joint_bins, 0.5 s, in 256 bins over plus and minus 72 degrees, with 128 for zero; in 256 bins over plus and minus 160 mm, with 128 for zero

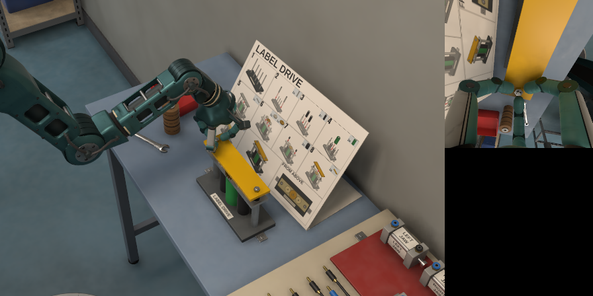R joints 5 19 93 -8 -73 -168, 548 -55 150, 0 0 -100, -96 29 0, 20, tips 0 -18 137, 16 9 137, -16 9 136. Torso joints 839. Base. Camera -37 -922 1263, 39 56 -74, 82 -57 1

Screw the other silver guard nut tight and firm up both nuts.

128 128 128 128 128 128 18 128 133 127 123 126 128 132 126 128 128 128 128 128
